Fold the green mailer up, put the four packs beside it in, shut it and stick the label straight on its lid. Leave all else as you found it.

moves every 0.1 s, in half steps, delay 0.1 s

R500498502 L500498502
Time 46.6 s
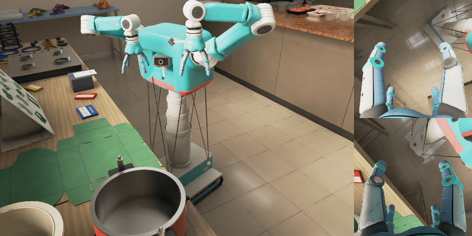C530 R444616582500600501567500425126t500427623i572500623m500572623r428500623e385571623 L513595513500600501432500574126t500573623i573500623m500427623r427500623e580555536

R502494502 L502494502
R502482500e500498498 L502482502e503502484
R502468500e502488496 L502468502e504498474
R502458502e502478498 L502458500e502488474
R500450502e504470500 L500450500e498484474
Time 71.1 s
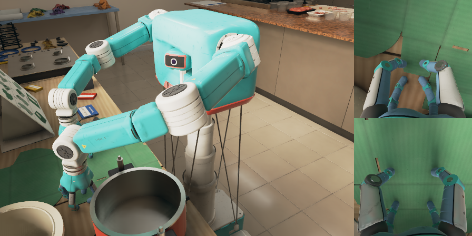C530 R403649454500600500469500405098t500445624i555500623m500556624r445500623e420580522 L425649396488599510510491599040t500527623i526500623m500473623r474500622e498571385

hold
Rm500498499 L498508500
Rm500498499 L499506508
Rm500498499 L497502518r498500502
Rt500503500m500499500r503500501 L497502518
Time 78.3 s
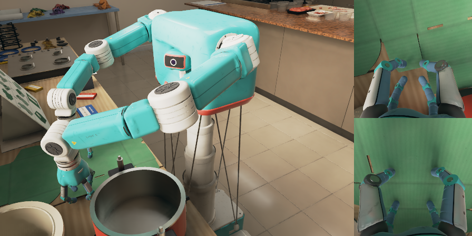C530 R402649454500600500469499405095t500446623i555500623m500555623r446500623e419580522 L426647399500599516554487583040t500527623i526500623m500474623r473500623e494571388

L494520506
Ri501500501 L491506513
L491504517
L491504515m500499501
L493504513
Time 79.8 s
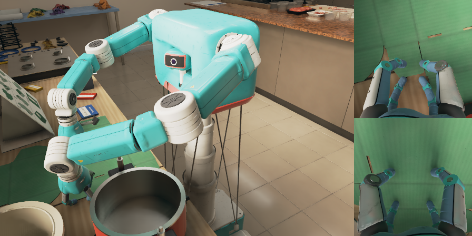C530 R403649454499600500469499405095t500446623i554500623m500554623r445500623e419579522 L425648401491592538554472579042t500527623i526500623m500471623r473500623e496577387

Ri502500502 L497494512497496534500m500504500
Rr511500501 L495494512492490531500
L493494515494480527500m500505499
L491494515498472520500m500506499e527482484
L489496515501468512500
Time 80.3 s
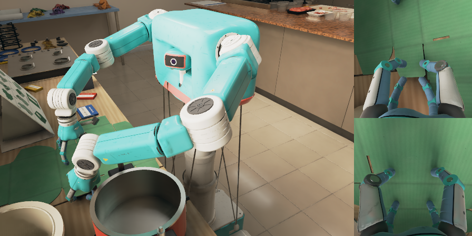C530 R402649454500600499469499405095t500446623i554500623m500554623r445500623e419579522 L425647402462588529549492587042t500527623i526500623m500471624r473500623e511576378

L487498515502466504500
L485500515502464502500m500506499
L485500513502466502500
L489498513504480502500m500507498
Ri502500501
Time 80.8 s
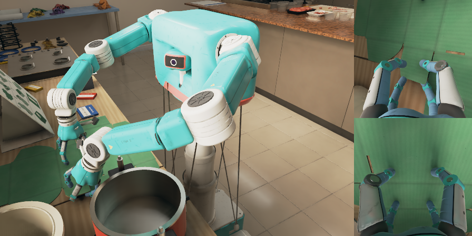C530 R402649454500600499469499405095t500446623i554500623m500554623r446500623e419580522 L423647403452586514519495598043t500527623i526500623m500471624r473500623e512572377

L493500509502500500500m500508498r501500500
Lm500509498
Lm500509498
L493500509502500500500m500510498
Ri502500502 L491498509504486500500
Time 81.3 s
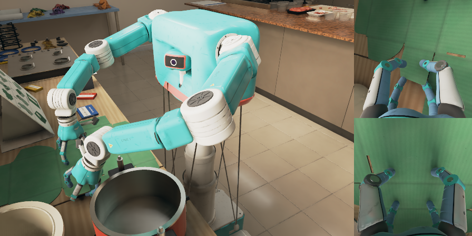C530 R402649454499600500469499405095t500446623i554500623m500554623r446500623e419580522 L423647403451586513517495598043t500527623i526500623m500471623r473500623e511572377

L489498511506472498500m500510498
L487496511512468493500m500510498r502500500
Rr511500502 L489492509515470489500m500510498
L491486509515476491500
L490478507513482491500m500507498
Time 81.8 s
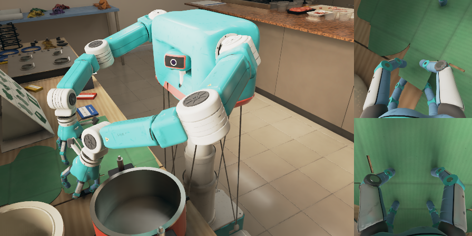C530 R402649454500600499469499405095t500446623i554500623m500554623r446500623e419580522 L421646405454588507492487599037t500527623i526500623m500477623r473500624e509572379

L491466511510502493500r500500499
L486460521506522498500m500499500e484480505
L480462534502532498500m500494502e477480510
L476468548500536498500m500493502r501500500
L472482556500536500500m500494502
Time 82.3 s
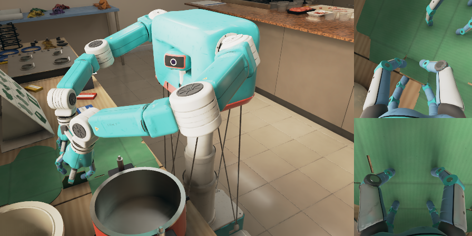C530 R402649454499600499469499405095t500446623i555500623m500554623r446500623e419579522 L418637411460590518503482598035t500527623i526500623m500478622r472500623e505568380

L472496558500532500500
L472512556500522500500m500498500
L474526548500512500500
Rr510500501 L481538536
L486540525r502500500
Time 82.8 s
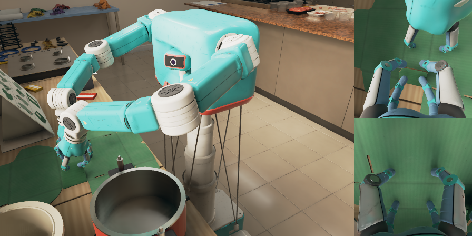C530 R402649454499600499469499405095t500446623i555500623m500554623r446500623e419579522 L411639427464590526525482595040t500527623i526500623m500474623r473500623e495572387

Ri501500501 L489534515502500500500
L492524507
L496512500
L500502498r499500500
L500484496e500484496
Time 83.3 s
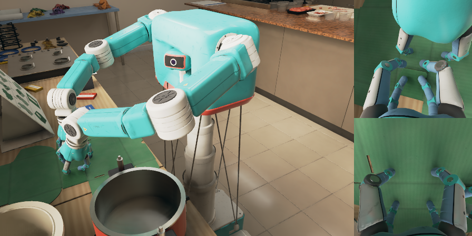C530 R402649454499600500469499405095t500446623i555500623m500554623r446500623e419580522 L409645430464590527525482595040t500527623i526500623m500474623r475500623e492576390

L501466492
L503446488502504496500r498500500
L505434484504508494500
L504424478505512492500
L506424479507512489500
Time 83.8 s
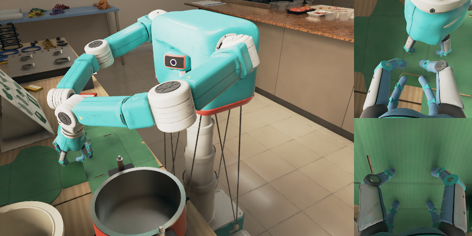C530 R402649454499600500469499405095t500446623i555500623m500554623r446500623e419580522 L411630427469590531529478593040t500527623i526500623m500474623r473500623e494568387

L503450486505508492500
Ri500500502
hold
hold
hold
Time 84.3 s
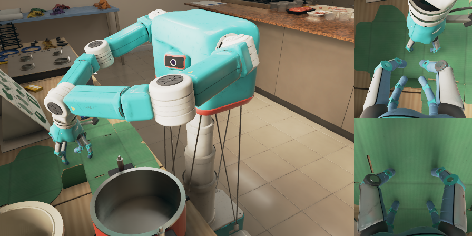C530 R402649454499600500469499405095t500446623i555500623m500554623r446500623e419580522 L411624426474590534532475592040t500527623i526500623m500474623r473500623e494566387

hold
R508508501 L530500498498502496500
R514484505 L562500499493504492500e538478473
R531468518 L586500502491504491500e548472468
R549460532i500500499r499500500 L599496507491506489500e554476468
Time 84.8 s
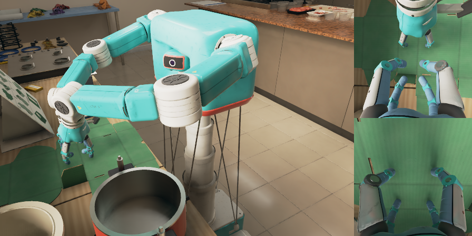C530 R404647455500600500469500405095t500446623i555500625m500554623r453500624e418579524 L420624425478592531532477592040t500527623i526500623m500474623r473500623e498564384

R566474545500502500500r493500499 L603502508491506487500e550480472
R576490548500502500500r492500499 L601508504491506489500e550484474
R580496550500502500500i500500499r493500499 L601512504491510491500
R582496550 L601516506491512493500
R574504547 L599518509490512495500
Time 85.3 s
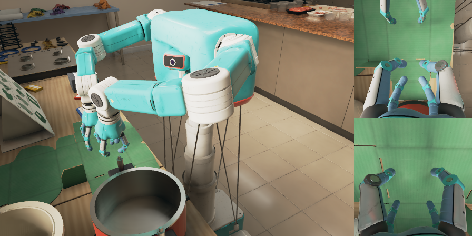C530 R423643467500600500468500405095t500446623i554500623m500554623r447500623e409577535 L448626427489596525537481591040t500527623i526500623m500474623r473500623e512558377

R559516538500502500500r499500500 L597522507490512495500
R538526523 L594532501490514495500e545494489
R517534511e504518500 L586540496490514495500
R506532502 L561550485494516494500
R502526500 L536560475497516492500
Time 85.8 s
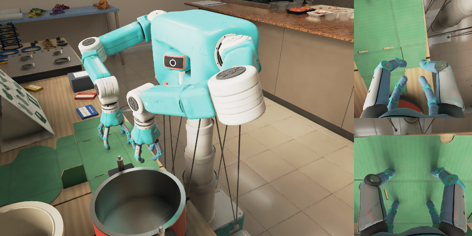C530 R435649474500600500467500406095t500446623i554500623m500554623r445500623e408581539 L473635427495599516548488587040t500527623i526500623m500474623r473500623e525557373

R500524500 L516556479500510494500
L503544490500506498500
L498538496
Rm500500501r501500501 L498532500
Ri501500502 L495518508
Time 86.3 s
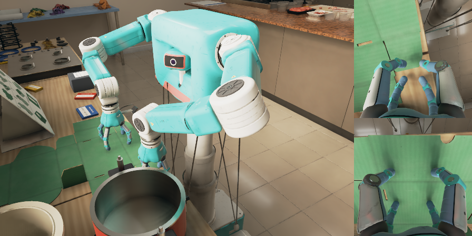C530 R435649474500600500467500406095t500446623i554500622m500554623r445500623e409581539 L477648423500599516554487583040t500527623i526500623m500474623r473500623e526564372

Rt500500501 L493506515
Rm500501500r502500501 L491506519m500498501r500500501
L493506517
L495506510
Lm500498502
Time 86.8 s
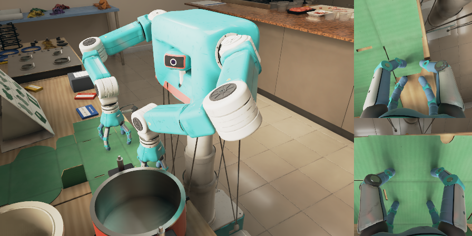C530 R435649474500600500467500406095t500446623i554500623m500554623r445500623e409581539 L475649426500599514553488584040t500527623i526500623m500474622r474500622e523566373

Lm500498502
hold
L495504508506502502500
Rr503500501 L490500505520502500500r499500502
L488498503534502503500m500498503r498500502
Ri502500501 L488496501539502511500
